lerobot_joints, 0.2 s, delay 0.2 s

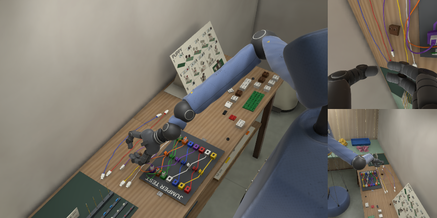R joints 75 40 -111 112 -16 -44 -40, 781 -45 125, 63 33 -70, -78 28 -57, 19, tips 0 -21 158, 15 20 160, -15 20 160. Torso joints 844. Base. Camera -80 654 1445, 49 -52 -69, -73 -68 -1
{"j1.pos": 74.5, "j2.pos": 40.4, "j3.pos": -111.5, "j4.pos": 111.9, "j5.pos": -15.7, "j6.pos": -44.5, "j7.pos": -40.4, "grip.pos": 12, "thumb_x.pos": 0.0, "thumb_y.pos": -21.2, "thumb_z.pos": 158.2, "index_x.pos": 15.2, "index_y.pos": 20.2, "index_z.pos": 160.4, "middle_x.pos": -15.2, "middle_y.pos": 19.9, "middle_z.pos": 159.8, "t1.pos": 843.7, "forward.pos": 0.0, "left.pos": 0.0, "turn_left.pos": 0.0}

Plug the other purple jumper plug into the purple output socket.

{"j1.pos": 82.4, "j2.pos": 29.5, "j3.pos": -110.5, "j4.pos": 99.0, "j5.pos": -48.4, "j6.pos": -22.7, "j7.pos": -36.5, "grip.pos": 12, "thumb_x.pos": 0.0, "thumb_y.pos": -21.3, "thumb_z.pos": 158.1, "index_x.pos": 15.2, "index_y.pos": 20.6, "index_z.pos": 160.3, "middle_x.pos": -15.2, "middle_y.pos": 19.9, "middle_z.pos": 159.7, "t1.pos": 844.4, "forward.pos": 0.0, "left.pos": 0.0, "turn_left.pos": 0.0}
